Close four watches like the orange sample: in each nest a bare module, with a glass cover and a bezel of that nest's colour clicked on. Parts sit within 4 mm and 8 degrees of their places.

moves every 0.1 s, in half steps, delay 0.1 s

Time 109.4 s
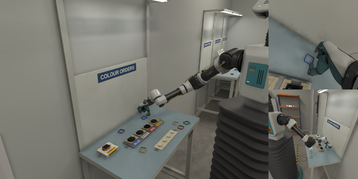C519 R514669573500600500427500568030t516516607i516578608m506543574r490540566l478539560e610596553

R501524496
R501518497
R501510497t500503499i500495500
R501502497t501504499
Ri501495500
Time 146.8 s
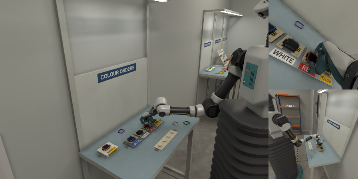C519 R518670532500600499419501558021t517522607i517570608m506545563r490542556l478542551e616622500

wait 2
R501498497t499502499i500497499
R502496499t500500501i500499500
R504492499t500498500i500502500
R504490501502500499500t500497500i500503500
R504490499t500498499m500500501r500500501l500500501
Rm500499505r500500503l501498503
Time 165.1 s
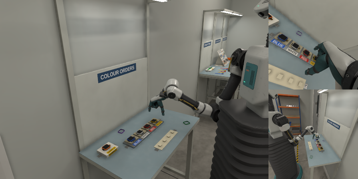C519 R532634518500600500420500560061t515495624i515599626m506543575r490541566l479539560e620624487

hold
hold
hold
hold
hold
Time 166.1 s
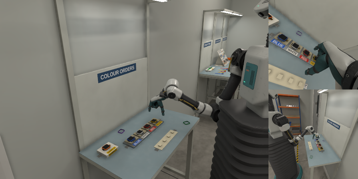C519 R532634518500600500420500560061t515495624i515599626m506543575r490541566l479539560e620624487

done
